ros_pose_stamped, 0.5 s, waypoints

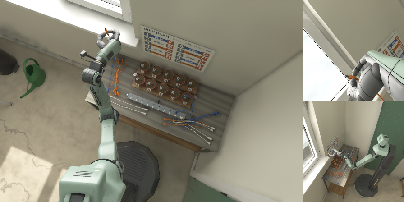R 708 294 541, 77 58 -24, 62 -78 10, 2, tips 22 40 128, 25 67 130, 8 54 76, -14 52 68. Base. Camera 231 -148 1519, 22 10 -97, 38 -92 0
pose: {position: {x: 0.7080, y: 0.2944, z: 0.5412}, orientation: {x: -0.734, y: -0.287, z: -0.592, w: 0.167}}
gripper: {position: 0.0018}
thumb: {thumb_x: 0.0224, thumb_y: 0.0396, thumb_z: 0.1284}
index: {index_x: 0.0249, index_y: 0.0671, index_z: 0.1304}
middle: {middle_x: 0.0083, middle_y: 0.0538, middle_z: 0.0760}
ring: {ring_x: -0.0136, ring_y: 0.0521, ring_z: 0.0678}
base: {forward: 0.0000, left: 0.0000, turn_left: 0.000}

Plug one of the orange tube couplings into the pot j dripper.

pose: {position: {x: 0.7064, y: 0.2908, z: 0.6608}, orientation: {x: -0.728, y: -0.258, z: -0.621, w: 0.132}}
gripper: {position: 0.0003}
thumb: {thumb_x: 0.0232, thumb_y: 0.0437, thumb_z: 0.1270}
index: {index_x: 0.0248, index_y: 0.0638, index_z: 0.1287}
middle: {middle_x: 0.0083, middle_y: 0.0530, middle_z: 0.0767}
ring: {ring_x: -0.0136, ring_y: 0.0522, ring_z: 0.0678}
base: {forward: 0.0000, left: 0.0000, turn_left: 0.001}
